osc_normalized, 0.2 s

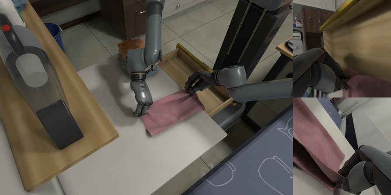R 643 54 766, 36 11 -92, 17 97 18, 0, tips 14 39 124, 24 48 124, 6 50 125, -13 48 121. L 390 89 762, 62 -24 -74, 55 81 20, 0, tips 14 -41 124, 24 -51 125, 6 -51 126, -13 -47 121. Base. Camera 879 423 1496, -34 -47 -82, -81 58 0

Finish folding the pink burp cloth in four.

[0.000, 0.000, 0.000, 0.000, 0.000, 0.000, 1.00, 0.000, 0.000, 0.000, 0.000, 0.000, 0.000, 0.000, 0.000, 0.000, 0.000, 0.000, 0.000, -0.006, -0.018, -0.004, -0.005, 0.029, -0.203, 1.00, 0.000, 0.000, 0.000, 0.000, 0.000, 0.000, 0.000, 0.000, 0.000, 0.000, 0.000, 0.000, 0.000, 0.000, 0.000]
